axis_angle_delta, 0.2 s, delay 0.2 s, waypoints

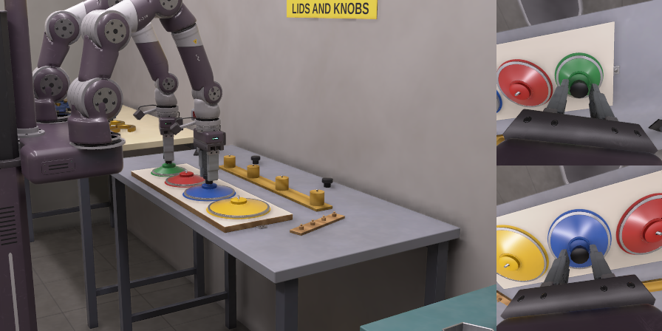R 377 -159 71, 0 0 -100, 8 100 0, 40. L 387 119 70, 0 0 -100, 37 93 0, 40. Base. Camera -442 -1678 512, 51 83 -24, 85 -53 -1

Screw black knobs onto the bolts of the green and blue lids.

right position: 0.0 0.1 0.0; rotation: 0.00 0.01 1.00 50.5; gripper: 4.1
left position: -0.1 0.0 0.0; rotation: -0.01 0.00 1.00 50.5
